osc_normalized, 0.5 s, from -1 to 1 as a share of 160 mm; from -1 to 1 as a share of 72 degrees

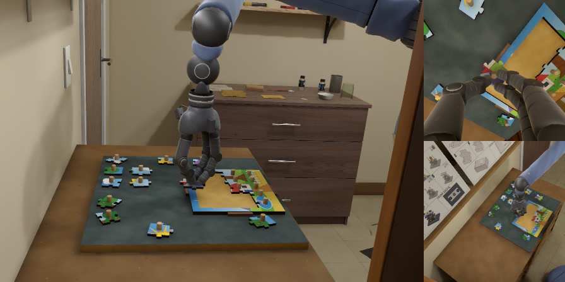R 708 -58 86, 1 1 -100, -80 -60 -1, 4, tips 0 -15 177, 15 12 178, -15 10 177. Base. Camera 784 990 510, -10 -95 -30, -99 8 7

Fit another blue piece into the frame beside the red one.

[-0.367, -0.009, -0.003, 0.001, 0.001, -0.625, 0.98, 0.000, 0.000, 0.000, 0.000, 0.000, 0.000, 0.000, 0.000, 0.000, 0.000, 0.000, 0.000]
